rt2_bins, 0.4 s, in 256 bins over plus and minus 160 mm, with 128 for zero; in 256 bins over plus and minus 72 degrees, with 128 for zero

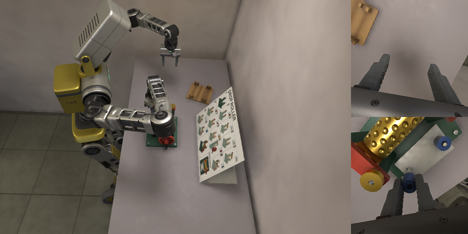R 311 -96 149, 0 0 -100, -70 -71 1, 20. L 450 152 233, 0 0 -100, -97 24 0, 62. Base. Camera 167 -875 1166, 19 56 -80, 97 -24 6

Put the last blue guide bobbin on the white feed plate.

0 128 128 122 128 128 128 254 128 128 128 128 128 128 112 128 128 128
